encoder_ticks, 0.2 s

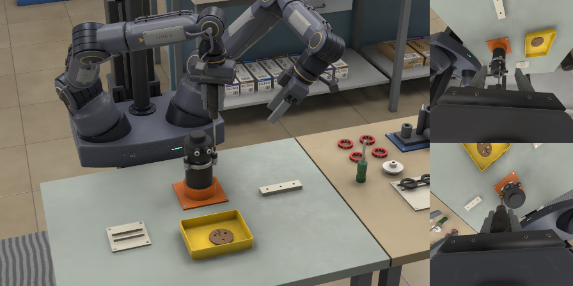R joints -23 52 52 61 -47 101 -84, 433 106 288, 0 0 -100, -50 -86 0, 29. L joints 26 31 29 65 -2 98 -108, 486 250 269, -19 -54 -82, 94 -34 0, 61. Torso joints 531. Base. Camera 1968 -352 1146, -82 24 -52, 30 95 -2
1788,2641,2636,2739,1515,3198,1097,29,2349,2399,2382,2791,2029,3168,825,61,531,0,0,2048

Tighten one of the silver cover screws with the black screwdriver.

1798,2647,2650,2752,1505,3190,997,19,2349,2399,2382,2791,2029,3168,824,61,531,0,0,2048
